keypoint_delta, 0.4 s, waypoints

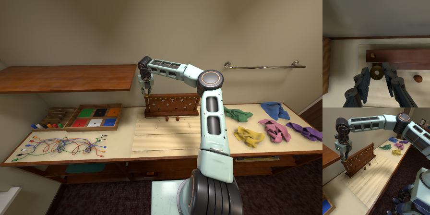R -115 513 674, -10 94 32, 96 1 29, 29. Base. Camera 814, 0 70 71, 100 0 0

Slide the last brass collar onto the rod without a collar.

R495497510509499503492498499
